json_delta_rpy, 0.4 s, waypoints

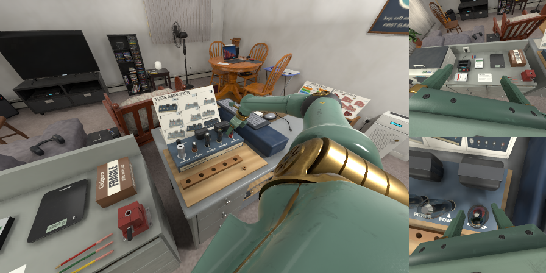R 422 -660 113, 36 0 -93, 1 -100 0, 60. L 373 426 559, 82 -18 -55, -40 -86 -32, 110. Base. Head -50 40. Camera 128 -65 605, 49 -59 -64, -77 -64 0

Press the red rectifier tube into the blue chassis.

{"right": {"position": {"x": -7.7, "y": 0.2, "z": 19.5}, "rotation": {"roll": -0.2, "pitch": -0.1, "yaw": -0.3}}, "left": {"position": {"x": -0.3, "y": -0.1, "z": -0.6}, "rotation": {"roll": 0.0, "pitch": -0.2, "yaw": 0.0}}, "base": {"forward": -0.1, "left": 0.2, "turn_left": 0.0}}
